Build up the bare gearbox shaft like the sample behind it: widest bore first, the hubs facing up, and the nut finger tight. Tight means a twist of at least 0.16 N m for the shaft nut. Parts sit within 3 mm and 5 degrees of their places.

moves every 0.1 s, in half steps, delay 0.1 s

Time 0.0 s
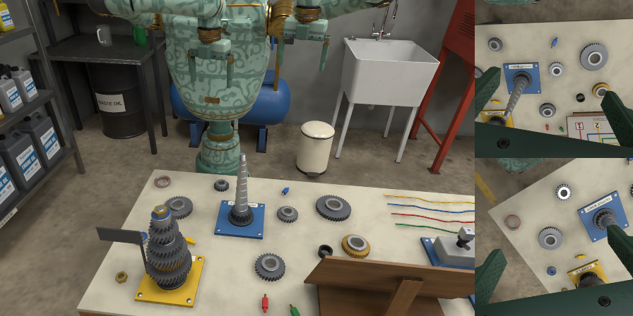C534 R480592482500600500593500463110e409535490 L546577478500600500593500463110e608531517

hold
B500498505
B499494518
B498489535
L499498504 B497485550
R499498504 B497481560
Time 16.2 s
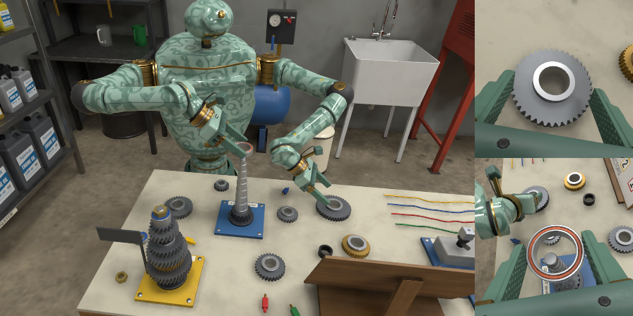C534 R506618433576564497495500400059e397594457 L577675449574564479473500404082e588609502

R502540517
R501560514
R500574507
R501578503
R499578502
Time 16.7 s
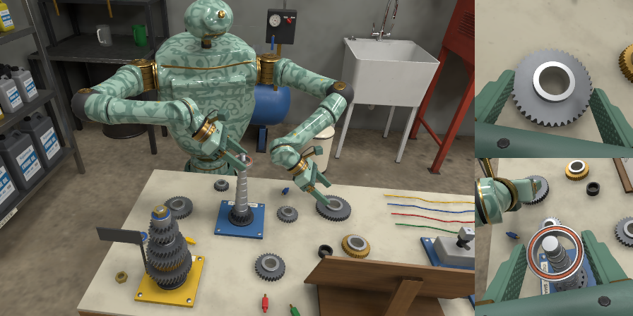C534 R507633435576564497495500400059e395600457 L577675449574564479473500404082e588609502

R499578502
R499578502e500536500
R499580502
R499576502
R499566502
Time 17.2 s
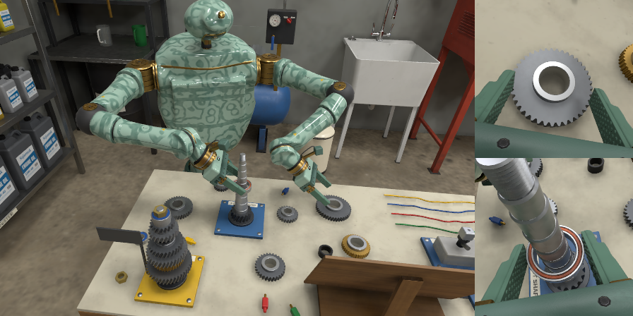C534 R507654435577564497495501400059e395611457 L577675449574564479473500404082e588609502

R497552501
R498530503
R499508502
hold
hold
hold
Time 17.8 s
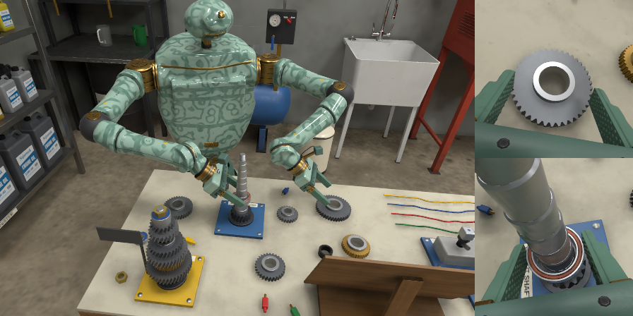C534 R506664435577564497495500400059e396618457 L577675449574564479473500404082e588609502

hold
hold
R501496503
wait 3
R500522500 L513510494
R500542500 L527524490
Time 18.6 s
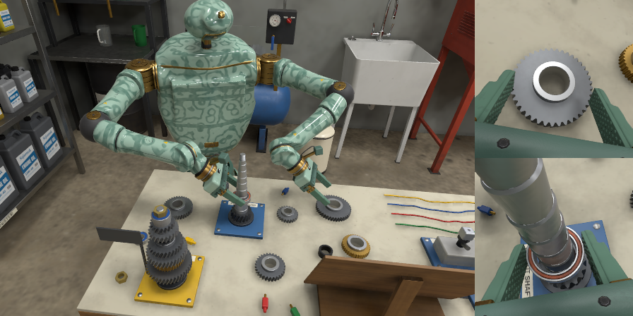C534 R507664435577564497495500400059e396617457 L577675449574564479473500404082e588609502

R501544498 L531534490
R500534500497498501500 L527534493
R499526502 L518524497
R499518502500500500500 L510514499
R499508502
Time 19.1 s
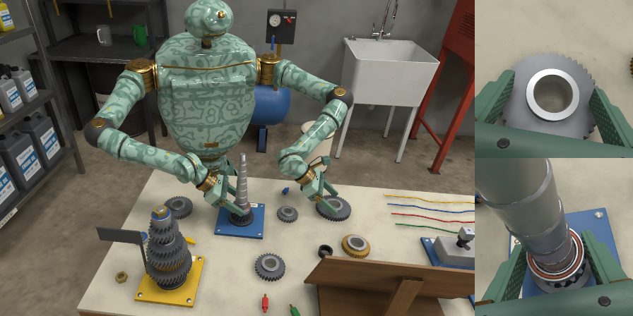C534 R507674435576564497496500400059e398623458 L584683446574564480473501404082e589614504

R499502502
L500500500
L500500500500500500460
L500500500500500500460
L502500501500500500460
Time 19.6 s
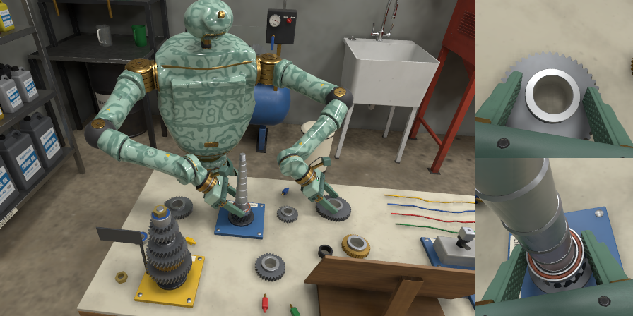C534 R507674435577564497496500400059e398624458 L584684446574564479473500404058e589614504

L501500503500500500490
L501500503500500500490
L501500503500500500490
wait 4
R499502502499500502519
hold
hold
hold
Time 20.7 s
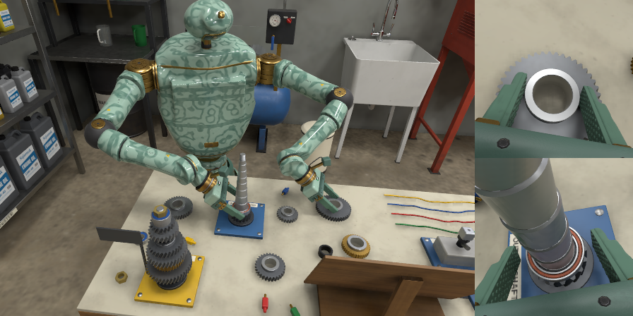C534 R507675435577564497496500400078e398624458 L584684446574564479472500404058e589614504

R489492503500498500500 L503490502500504500500
R468484502500494500500 L506474501500510500500
R443478506500492500500 L506446501500520500500
R420476509500490500500 L500414500498528499500
R409478513500488500497 L488394500498534499500
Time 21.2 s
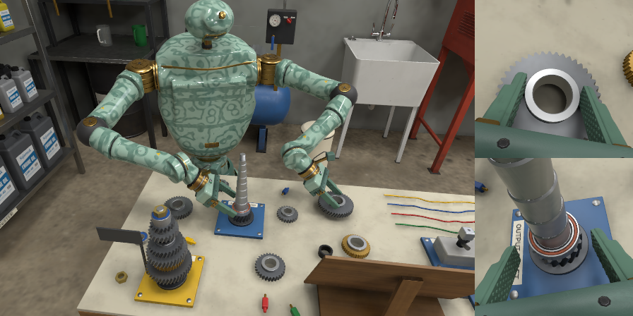C534 R498672436577564500500500400078e391623460 L585677446570565471462501408058e593612508

R406484514500488500500 L479394497499536497500
R406492514500488500500 L465398493499536497500
R403496515502488501500 L452402490498536499500
R403498515502488501500 L443402490497536498500e504462514
R404502518500488500500 L434406489497536498500e500460507
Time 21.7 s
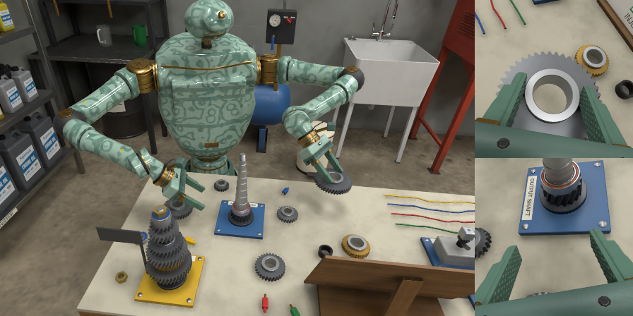C534 R473669439576565508510499401075e371621469 L577652445556565450433500426058e600601519

R404506518501486498500 L426410487498534499500e495460497
R405508519503486499500 L422416487498534499500e488466488
R415510518502488501500 L416422485497534498500e483468481
R431510515500488500500 L412426488497534498500e477466475
R454508510500490500500 L408430487498534499500e477464475
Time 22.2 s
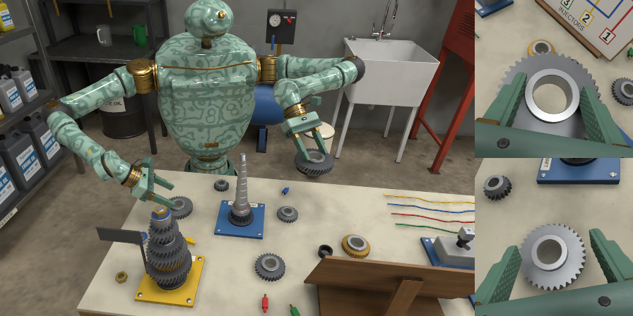C534 R449671443575564516521500402075e356619480 L556631441537565434413500451058e598592518

R480504507 L404436485498534499500e473468470
L402442484496536500500e468474467
L398450484497536501500e467478465
L398456484497536501500e465482465
L397466486498536499500e464488463
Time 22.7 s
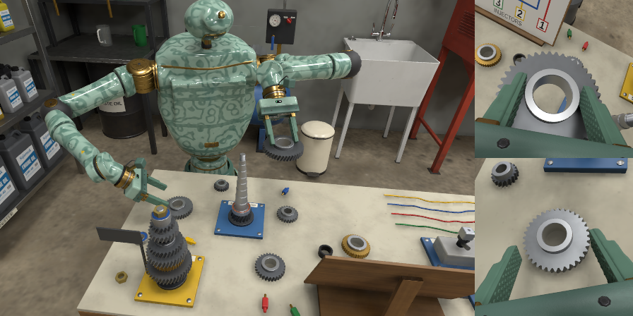C534 R445672444574564519525500403075e354619483 L530617437513565425402500483058e590585510

L400478488498536499500e465502461
L404488490497538501500e466510464
L420496490497534501500e475514471
L440500495497524501500e483514478
L464502498499514502500e489510487
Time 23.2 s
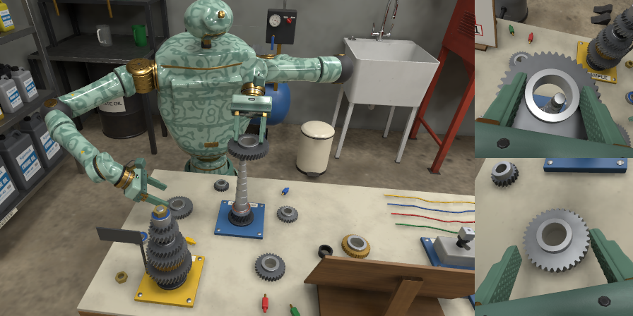C534 R445672444574564519525500403075e354619483 L506616433489565425401500515058e581585500

L484494500e496502495
L498492503498502499500e502500501
Le503500502
R499498502
hold
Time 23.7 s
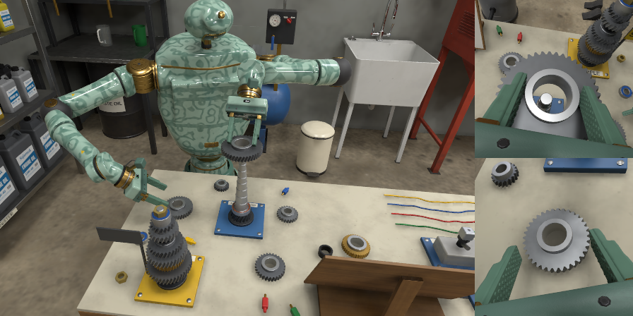C534 R445672444574564519525500403075e354619483 L503616433485565425402501520058e580587498

L499502502497500501500
L503520499496500502500
L505544499
L504562500
L500574504
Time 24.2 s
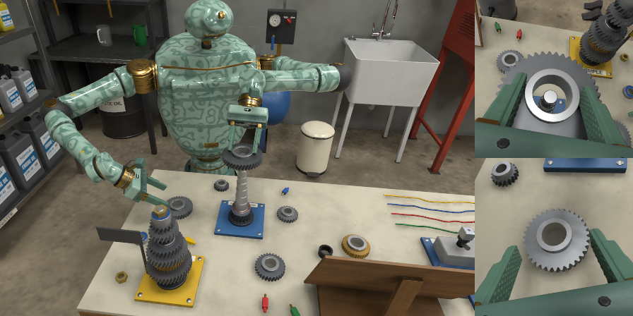C534 R445672444574564519525500403075e354619483 L503624432484564425402500520058e581592497

L499576506
L499576506
L500576504
L499568506
L499556506
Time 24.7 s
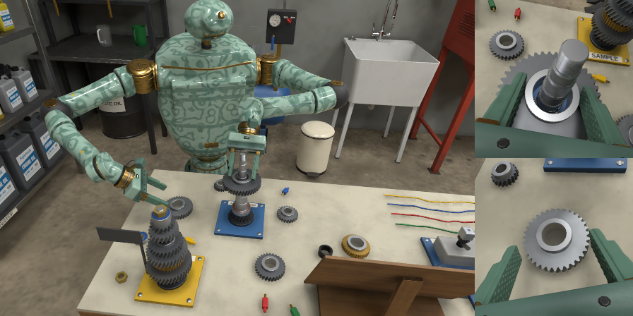C534 R445672444574564519525500403075e354619483 L503647431485564425402500520058e581606496

L499536506
L500512504
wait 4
L500492504
L500490504
hold
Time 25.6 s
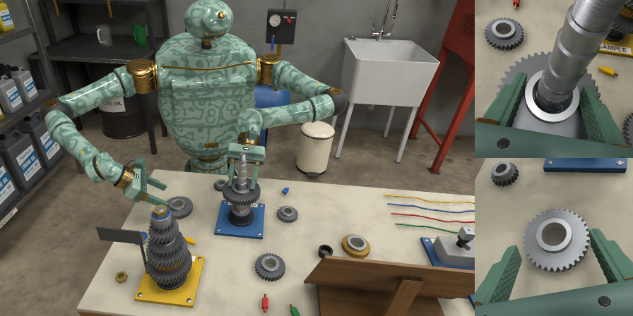C534 R445672444574564519525500403075e354619483 L503654432485564425402500520058e581612496

hold
hold
L501516503
L501538503
L501542503
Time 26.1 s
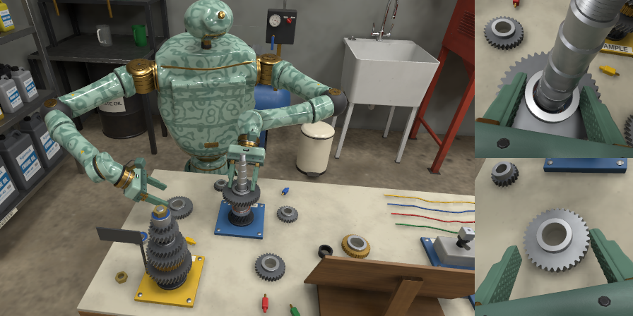C534 R445672444574564519525500403075e354619483 L503658432485564425402500520058e581613496

L501530503
L500524504
L500524504
L501516503
L500508504
